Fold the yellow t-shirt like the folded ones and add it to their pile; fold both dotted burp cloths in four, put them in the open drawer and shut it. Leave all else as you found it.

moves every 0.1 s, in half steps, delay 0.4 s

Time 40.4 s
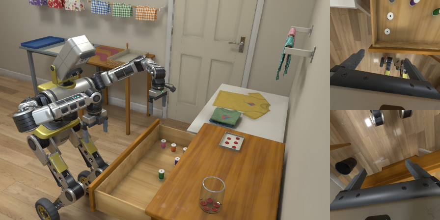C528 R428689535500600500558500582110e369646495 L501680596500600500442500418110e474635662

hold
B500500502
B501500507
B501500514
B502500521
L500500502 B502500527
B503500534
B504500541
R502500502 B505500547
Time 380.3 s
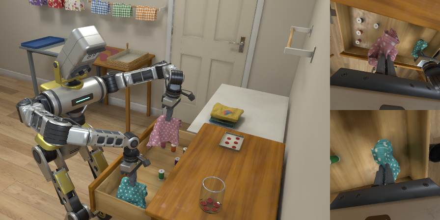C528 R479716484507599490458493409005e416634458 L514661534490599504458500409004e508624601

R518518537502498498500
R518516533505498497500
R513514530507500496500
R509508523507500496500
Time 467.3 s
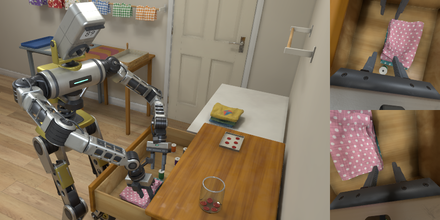C528 R493721474529595507588476460040e415631458 L504713510498587452411520540044e496664608

R492466502501500504500 L496476509510508498500
R495474503501500504500 L497482507508506498500
R497480503 L497488505
L498494502502502500500
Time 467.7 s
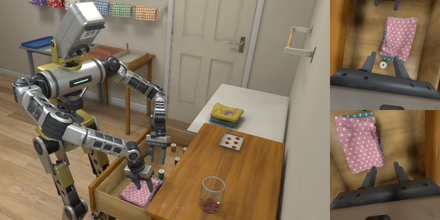C528 R491710475525597508589481459049e414625456 L502705513497592460415519549049e499661607

R498498500
hold
L500500500
R500498498500500500503 L500502498500500500493
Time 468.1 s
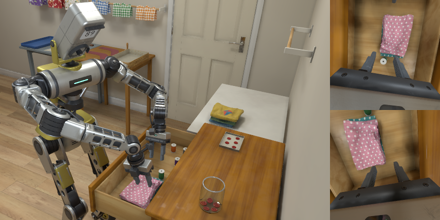C528 R490706476523597509590482459049e414622456 L502702514497593463417518552049e500659606

R495486495 L498512490502502498500
R488472492498500502504 L496526480503504495493
R479456488499500504500 L493538469505506495500
R472448486499500504503e478460484 L492544465507506494493
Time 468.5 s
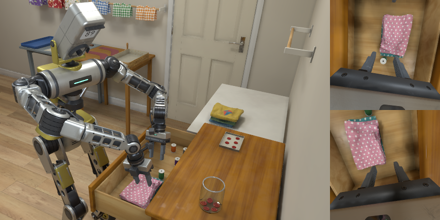C528 R490706476523597509590482459049e414622456 L502702514497593464417518553049e500659606

R469446480e471456482 L492546465507508492500
R467448479499500504503 L495544470507508492493
R464452477 L497540478507506492500
R464456477499500504500 L499536486507506494493
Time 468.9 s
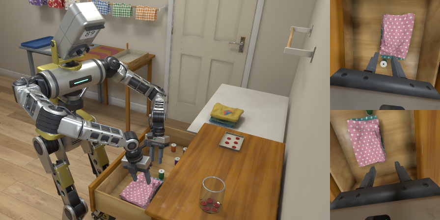C528 R487699474521597508590484459057e410616453 L501708510499594466419519556028e498662599

R461458474499502504500 L500532490
R461460472499502506500 L500530492500502500494
R459462470 L501528496500500500500
R457464471501500504500 L501526496500500498497
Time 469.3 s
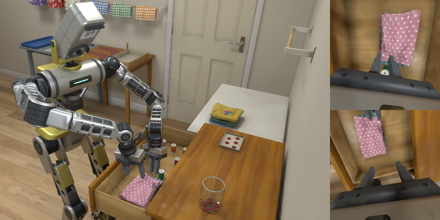C528 R478687469519598507590486459060e402608449 L500718504502596472424520562014e496665591

R454466467499500504500 L499524496
R454470467499500504500 L499522496500500500500
R456476469499500504500 L502518498
R461480472501500504500 L500514498
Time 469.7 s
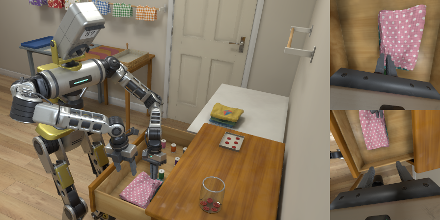C528 R471680463516598506590488458060e393604445 L500724502502596472424520562000e495667589

R470486478 L500510500
R480490484500500502500
R490496492 L500502500
hold
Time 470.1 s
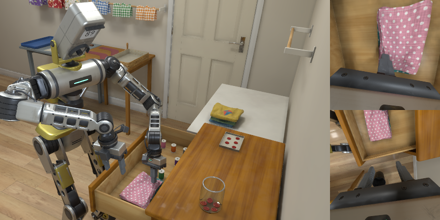C528 R461674457513599506590490459060e384602443 L500728502502596472424520562000e494668589

hold
hold
L500510500
L502518502
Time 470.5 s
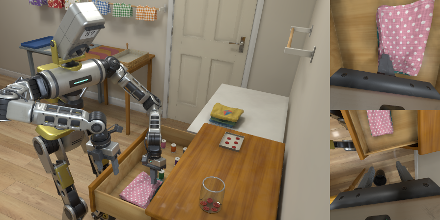C528 R458672454512599506591491458060e381602442 L500729502503596472424520562000e493668589

L500522502
L500516502
L501512504
L504506507
L507504513
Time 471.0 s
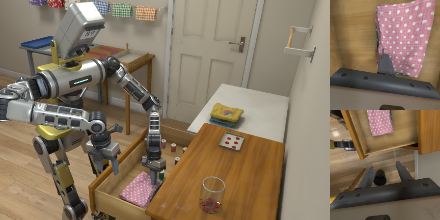C528 R458672454512599506591491458060e381602442 L500732502503596472424520562000e493669588

L508502519
L507502521
L508500519
L508500519
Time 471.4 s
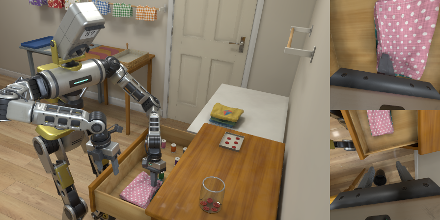C528 R458672454512599506591491459060e381602442 L500734503503596472424520562000e492669590

L506500517
L505498515
L505496511
L502490508
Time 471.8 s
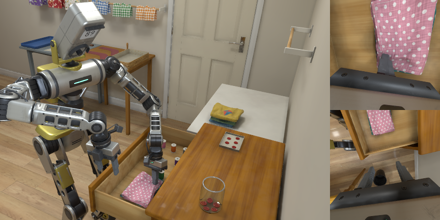C528 R458672454512599506591491459060e381602442 L502734507503596472424520562000e493669594

L501486506
L501480504
L498478502
L498486502
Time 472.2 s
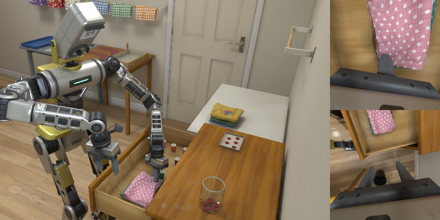C528 R458672454512599506591491459060e381602442 L503733510502596472424520562000e494668596

hold
L502500500
hold
L500496498500500502508
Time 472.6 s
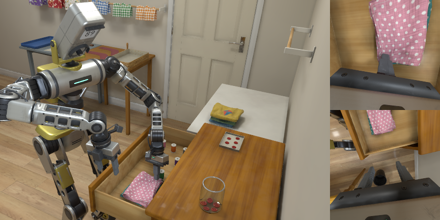C528 R458672454512599506591491459060e381602442 L503729511503596472424520562000e495667597

L498484500
L498470500500500500513e513484503
Re503492503 L499452504
L495440505500500500511
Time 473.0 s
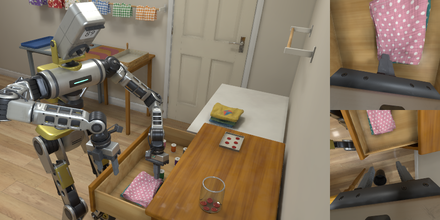C528 R458672454512599506591491459060e381602442 L503729511502596472424520562000e495667597

L493436508
L493438508502502500507
L494438510503510495500
L493438514506518490506
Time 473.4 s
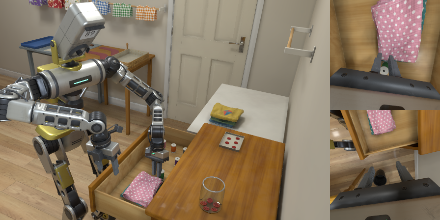C528 R458672454512599506591491459060e381600442 L502720512502596472424520562030e498663599

L489438517506520489500
L488440521506520489506
L487442523506520489500
L487442523508522488505
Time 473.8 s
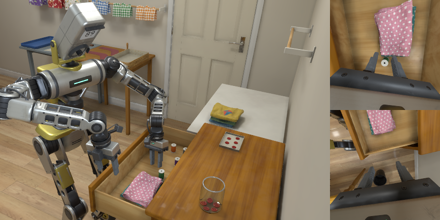C528 R458672454512599506591491459060e381601442 L501708513503596474428521566044e501659600

L487450523506518489500
L488458521504516491500
L490468519505512493500
L493478514503508495500
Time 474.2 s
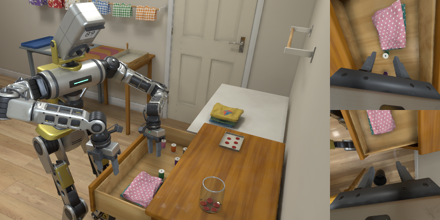C528 R458672454512599506591491459060e381601442 L498693519509597477442524578054e504653601

L495490507502504498500
hold
L500500498
hold
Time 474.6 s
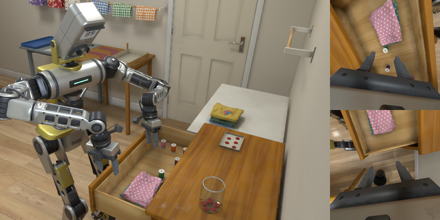C528 R458672454512599506591491459060e381601442 L496687522512597479451524584054e505650602

L500500500 B499500501
B490500511
B475499527
L499498504 B460498543
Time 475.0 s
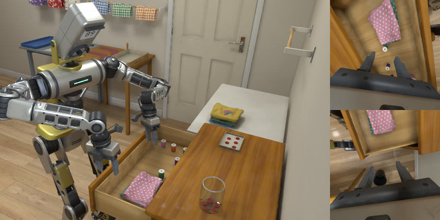C528 R458672454512599506591491459060e381601442 L496686523513597479452525584054e505650602

R497496505 B454498551
R500498502 B457499548
B469499534
R502502498 B486499516
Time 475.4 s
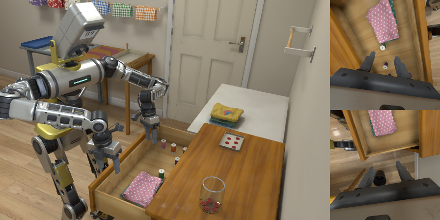C528 R458672461512599507593492463060e382601447 L493686532513597480447524582054e495650616

R499504494 L501502496
hold
hold
hold
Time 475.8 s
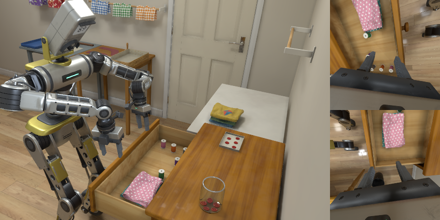C528 R457672481511599508596491475060e384600456 L482685555516597481438525574054e478649635

hold
hold
L490500500501506496503
L480500502505512493500
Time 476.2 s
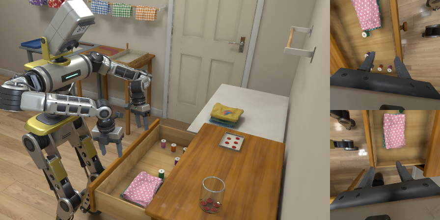C528 R457672479511599508596491475060e384601455 L483686554516597482438524575054e478650634

L469500501508520488500
L465502500509524486500
L461504500509526484500
L461504500509526484500
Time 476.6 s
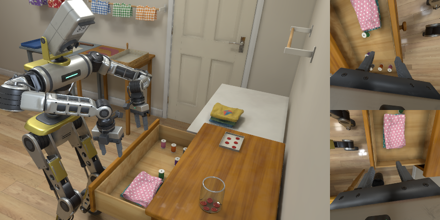C528 R457672479511599508596491475060e384601455 L480686554519597483443525579057e478650634

L463504500509526484503
L465506500509526484500
L467508499509526484500e505494476
L467508499509526484500e510480473
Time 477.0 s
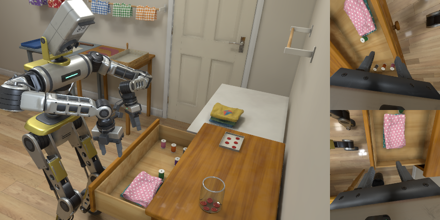C528 R457672479511599508596491475060e384601455 L472687554527595484463525589060e479650630

L469508497509526484500e514472470
L470510496509524486500e513472466
L470512496509524486503e510474461
L472514496509526484500e510474461
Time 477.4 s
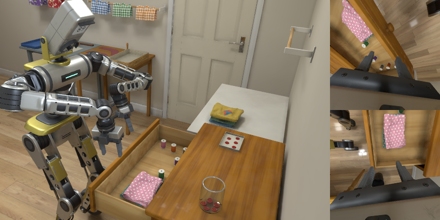C528 R457672479511599508596491475060e384601455 L466688554534593485481523595060e480649626

L474518495508526482500e505480456
L476524493508524482500e504482452
L476532493508524482500e500484447
L476538493506526482500e497488448
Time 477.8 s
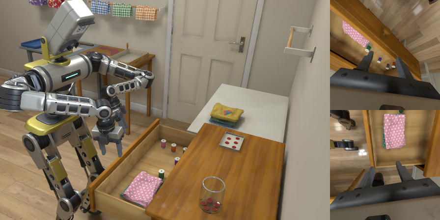C528 R457672479511599508596491475060e384601455 L460690553542589483502518598063e483643618

L476544493506526482500e494492444
L478546493506524482500e488494437
L482544494507520484500e486504448
L487538495507518486500
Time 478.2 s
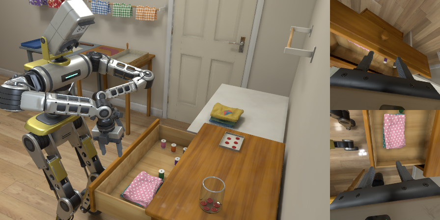C528 R457672479511599508596491475060e384601455 L455697552551584479522511597063e483640607

L489530496506514490500
L493522495503510493500
L495512497
L498504500500502500500
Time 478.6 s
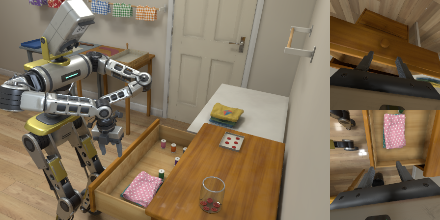C528 R457672479511599508596491475060e384600455 L450707550558578474539501592063e480641596

hold
hold
L508504498
L516510497500500500497
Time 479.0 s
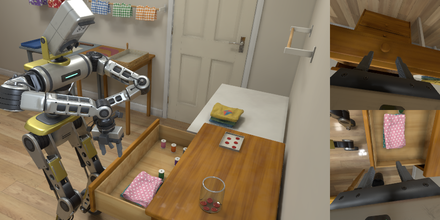C528 R457672479511599508596491475060e384601455 L450709550558577473542500591063e479643594

L521518495
L523524493
L525526490
L525526490500500500495
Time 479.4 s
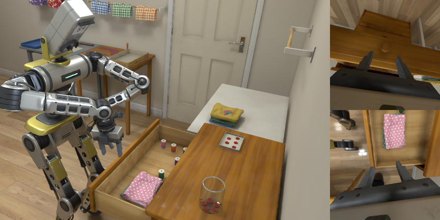C528 R457672479511599508596491475060e384601455 L451710550558577473542500591060e479642595

L523526491
L523526491
L519526492
L515522493500500500497
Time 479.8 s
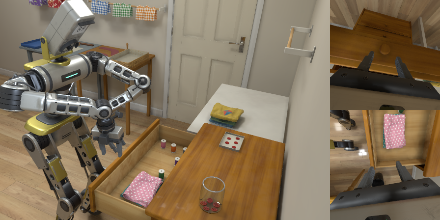C528 R457672479511599508596491475060e384601455 L456715548558577473542500591055e480643597

L511516495
L507510496e499498494
L503506497
L502502498
